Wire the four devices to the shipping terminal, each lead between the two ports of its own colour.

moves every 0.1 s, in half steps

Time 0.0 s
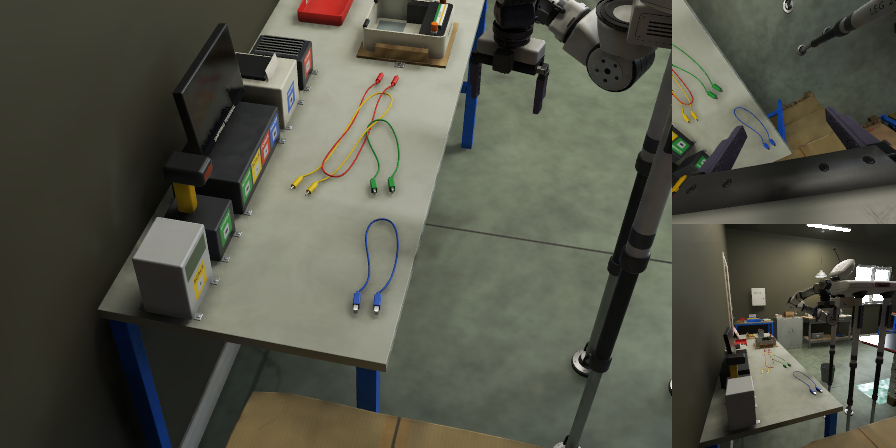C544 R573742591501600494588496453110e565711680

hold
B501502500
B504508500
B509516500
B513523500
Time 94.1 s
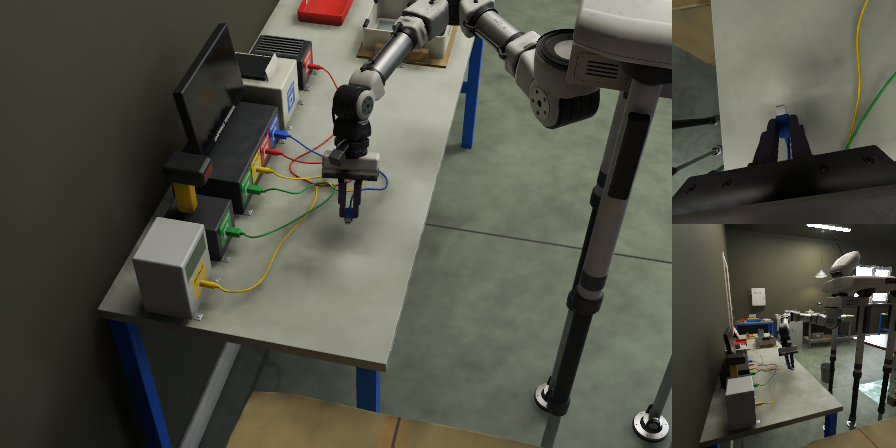C544 R500807588494591459401500514016e556737679

R472478610500550500500e584474540
R472480610502550500500e578474532
R474484612502550498500e570478524
R474488614500550500500e566480518
R474496614500550500500e562484516
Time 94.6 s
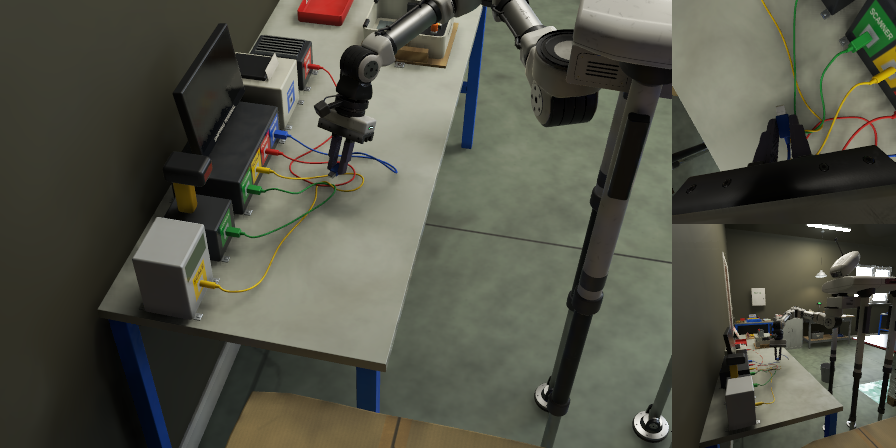C544 R493803617477591467418500557016e577731687

R474502614502550500500e552490512
R474508614502550500500e542494508
R474514614500550500500e536492506
R476518614500550500500e528494504
R476522614500550500500e518498502
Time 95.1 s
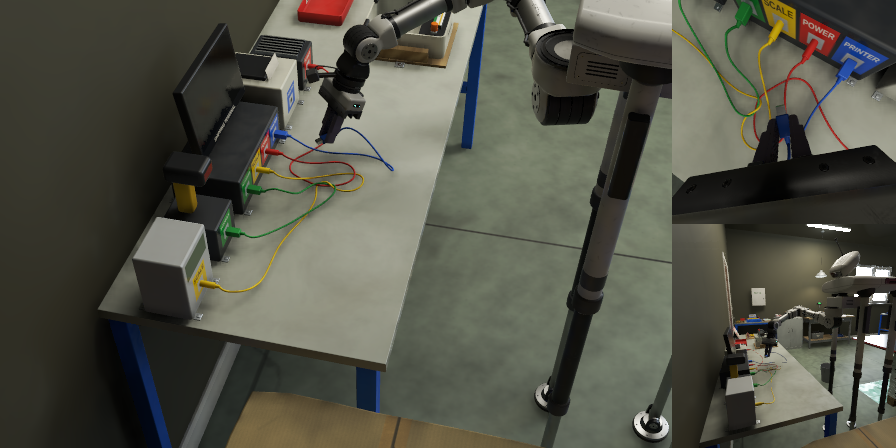C544 R487806648465592481452501588016e588729690

R476522614502550500500
R476522612502550500500
R478522612500550500500e498502500
R480524614500550500500
R478524612502548500500
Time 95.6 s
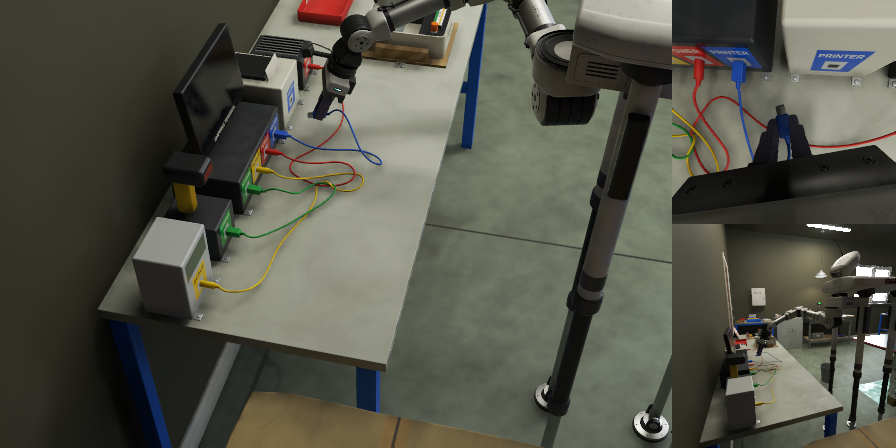C544 R481812678461592498497500600016e589730690

R478522606502546500500e480510498
R484518586500538500500e480508498
R490512564500528500500
R494506532500516500500
R498502510
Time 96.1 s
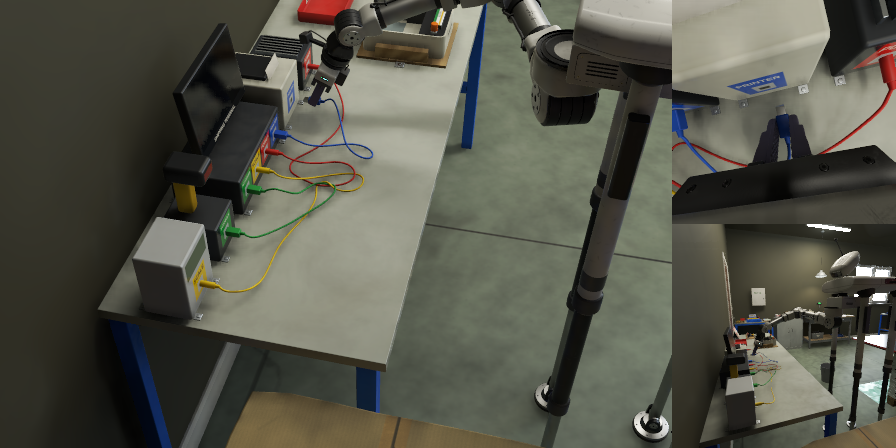C544 R477816695462592509523500597016e585733690

hold
hold
R492498494502500502500
R484496488502500504500
R480496486502500506500
R480496488
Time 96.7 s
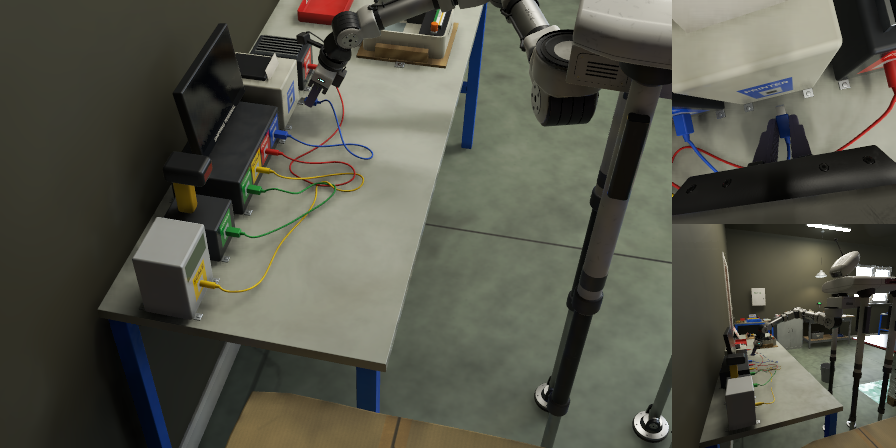C544 R475815693459591510523500597016e584733690

R478498492500498504500
R478500500
R480500504500500500500
R480500504
R478500504e478500494
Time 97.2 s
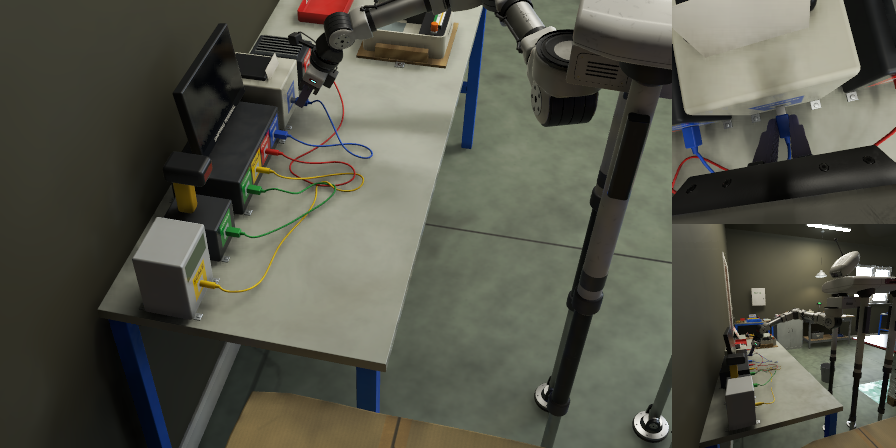C544 R469815693459591510523500597016e579735689

R476502504
R474502504
R474502504
R480502504
R494502500
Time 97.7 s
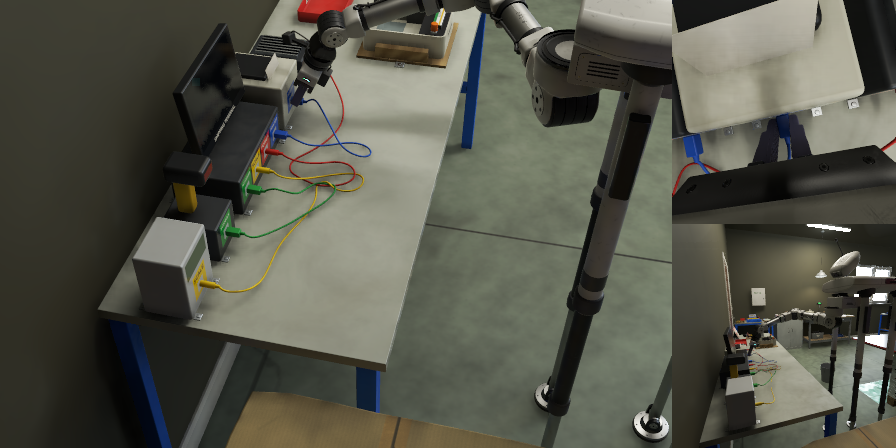C544 R467815694460591510523500597016e576735688

R502502498
R506502498
R506502496
hold
hold
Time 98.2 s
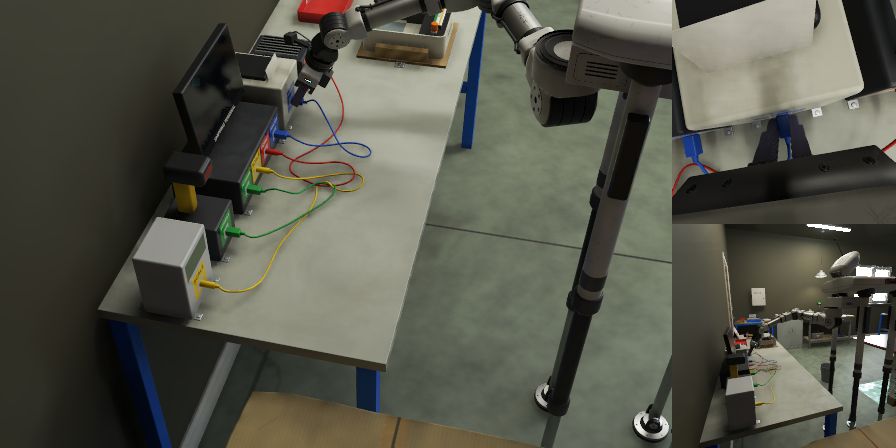C544 R467815694458590510523500597016e578735688

R500500500500500500500
hold
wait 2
R502500500500500500516
hold
hold
